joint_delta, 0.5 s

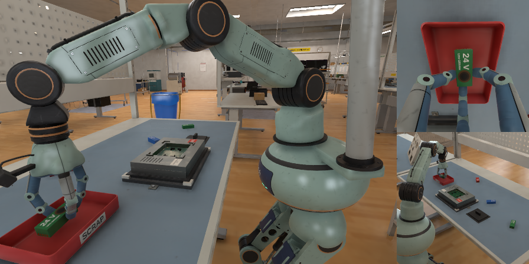R joints -29 53 57 -4 64 73, 559 322 908, -1 0 -100, 74 -67 -1, 30, tips 0 -21 146, 25 13 147, -16 10 146. Torso joints 275. Base. Camera 271 679 1169, 3 -96 -27, -100 -3 -2

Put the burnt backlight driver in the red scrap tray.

R500526500499474492485t500504499i496496497m502498499 B500500500
